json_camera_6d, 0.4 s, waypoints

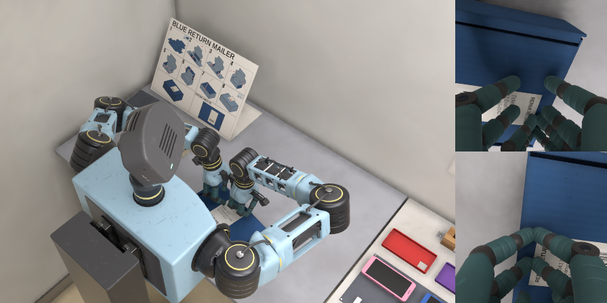R 50 175 1572, 1 65 76, -70 55 -46, 0, tips 19 -3 130, 19 8 131, -19 6 130, -19 -4 130. L -14 136 1594, 22 72 65, 67 -60 44, 24, tips 19 21 131, 19 -19 130, -19 -20 131, -19 20 131. Base. Camera 1410, 0 -64 -77
{"right": {"position": [0.050, 0.175, 1.572], "rotation": [0.718, 0.526, -0.456, -0.696, 0.549, -0.463], "gripper": 0.000, "thumb": [0.019, -0.003, 0.130], "index": [0.019, 0.008, 0.131], "middle": [-0.019, 0.006, 0.130], "ring": [-0.019, -0.004, 0.130]}, "left": {"position": [-0.014, 0.136, 1.594], "rotation": [-0.711, -0.336, 0.618, 0.667, -0.603, 0.439], "gripper": 0.024, "thumb": [0.019, 0.021, 0.131], "index": [0.019, -0.019, 0.130], "middle": [-0.019, -0.020, 0.131], "ring": [-0.019, 0.020, 0.131]}, "base": [0.000, 0.000, 0.000]}

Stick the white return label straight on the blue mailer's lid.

{"right": {"position": [0.049, 0.175, 1.574], "rotation": [0.718, 0.529, -0.452, -0.696, 0.552, -0.460], "gripper": 0.000, "thumb": [0.019, -0.003, 0.129], "index": [0.019, 0.004, 0.129], "middle": [-0.019, 0.005, 0.129], "ring": [-0.019, -0.003, 0.129]}, "left": {"position": [-0.029, 0.090, 1.589], "rotation": [-0.710, -0.333, 0.620, 0.667, -0.601, 0.440], "gripper": 0.028, "thumb": [0.019, 0.022, 0.131], "index": [0.019, -0.022, 0.131], "middle": [-0.019, -0.022, 0.131], "ring": [-0.019, 0.022, 0.131]}, "base": [0.000, 0.000, 0.000]}
